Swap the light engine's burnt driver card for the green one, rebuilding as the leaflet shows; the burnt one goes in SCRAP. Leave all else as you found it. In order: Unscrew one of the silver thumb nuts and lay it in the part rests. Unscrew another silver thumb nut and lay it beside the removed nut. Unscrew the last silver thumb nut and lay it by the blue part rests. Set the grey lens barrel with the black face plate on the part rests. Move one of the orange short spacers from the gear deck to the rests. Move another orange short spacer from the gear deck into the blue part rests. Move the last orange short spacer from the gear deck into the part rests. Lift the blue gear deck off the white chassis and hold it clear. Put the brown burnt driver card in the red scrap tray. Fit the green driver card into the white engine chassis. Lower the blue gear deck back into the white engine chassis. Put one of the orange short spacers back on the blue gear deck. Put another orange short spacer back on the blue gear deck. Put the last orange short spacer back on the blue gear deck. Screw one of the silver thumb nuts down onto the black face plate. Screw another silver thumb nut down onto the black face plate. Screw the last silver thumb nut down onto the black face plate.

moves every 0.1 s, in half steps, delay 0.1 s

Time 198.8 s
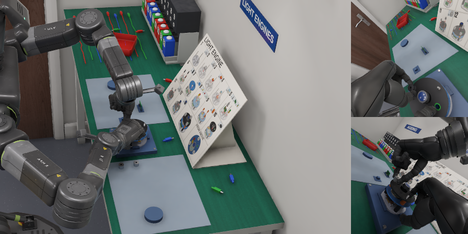C537 R487798607525584548538446575029t515516625i515577625m506544574r490540566l479539559e458754490 L481792626500600500526500403006t515468624i516439626m506455563r490458556l478458551e448729666

L498498501500572500500t500502500i500498500e477438506
L499496502500594500500t500503500i500498500e472432518
L497496503500600500500t500503500i500498500
L497498503498598501500i500498500m500500502r499501502l500501501
L498500501498598501500m500499504r500503503l500501504
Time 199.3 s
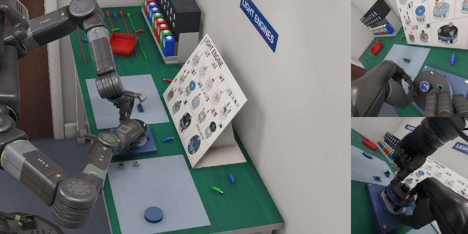C537 R487798607525584548538446575029t515516625i515577625m506544574r490540566l479539559e458754490 L481792626500600501460501408011t515471624i516436626m506455564r491458556l478458551e443718670

Ri501494500 L500498500500600500500m500501507r499501506l501502504
L498498501500598500500m500501504l500500504
L497498503500598500500i499500500m500500502r500500503l500500502
L497498503500598500500m500500502r500500502l500500502
L499498502500600500500r500500502l500500502e455520585
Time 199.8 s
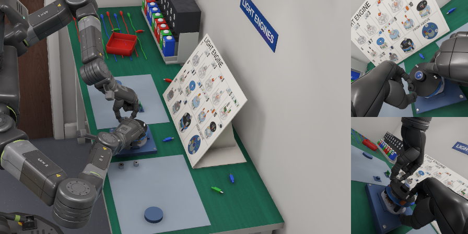C537 R487798607525584548538446575029t515516625i515577626m506544574r490540566l479539559e458754490 L481792626500600500405500469012t515472624i515434626m507456570r490460563l478460556e436719689

L498498501500594500500r500500502
Ri501494499 L499498502498562499500m500500502r500500502l500500502
L499496502498524499500r500500502
Ri501494499 Lm500500502
Ll501501501
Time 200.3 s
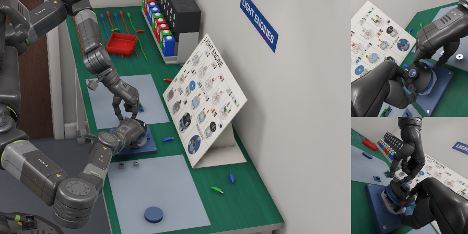C537 R487798607525584548538446575029t515516625i515577625m506544574r490540566l479539559e458754489 L480792627500600500402500522012t515472624i515434626m507456573r490460566l478460559e428723704

hold
Lt501496501i501506500
L498498501
Lt501495500i501507500
Lt500494500i500502500
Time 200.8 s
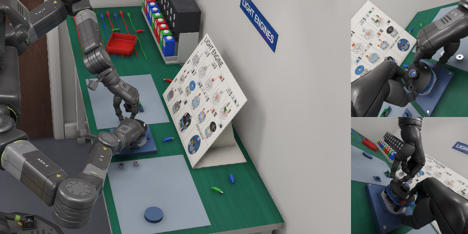C537 R487798607525584548538446575029t515516625i515577625m506544574r490540566l479539559e458754489 L481792626500600500402500521007t515469625i516438626m507456574r490460566l479461560e428723704

Lt500495498i500506498
L498500501t501491497i502510496m500500498r500499498l500500498
L498500501500478500500t501488496i502514495m500500497r500500497
L498500501501442502500i502513496m500500497r500500497l501500497e527482455
L498498499500414500500i502512496m500500497r500500497
L498498501500402500500m500500497r500500497l501499497e544478417
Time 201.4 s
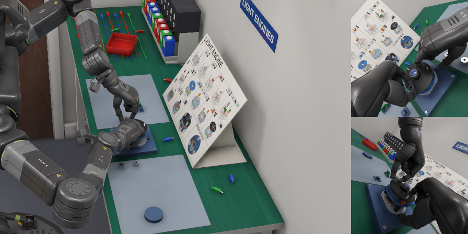C537 R487798607525584548538446575029t515516625i515577625m506544574r490540566l479539559e458754489 L481792626500600500400500505005t515468624i516440625m507456571r490460564l479461557e430722700

Ri500494500 L498500501500400500500t502488496m500500497r500500497
L498498501500402500500e539492410
L498498501502402499500m500500497r500500497l500500498
L498498501500400500500e531506419
L498500501501400502500
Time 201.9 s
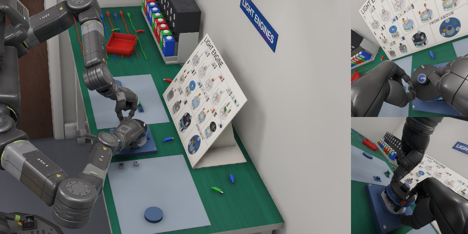C537 R487798607524584548538446575029t515516625i515577626m506544574r490540566l479539559e458754490 L481792626501600500430500428005t514468624i516440625m507456567r490460560l479460554e440719680

L498500501501400502500t504488497m500500497r500499498l500499498e521510434
L498498501500400500500
L498498501500400500500e525550464
L498500501500420500500m500499499r499499499l500499499
L500500500498458501500
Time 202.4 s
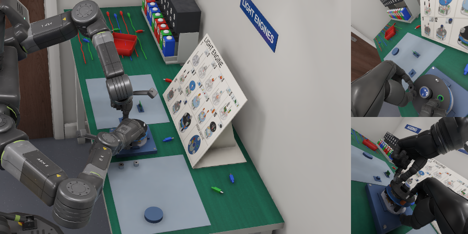C537 R487798607525584548538446575029t515516625i515577626m506544574r490540566l479539559e458754490 L480792626500600501509501400005t515467624i516440626m507456563r491459557l479459551e446724666

hold
Ri501494500 Li501512496r500498499
hold
Lt502492497i501509497r500499500
Ri501494499 L499498502t501497499i501503499r500501500
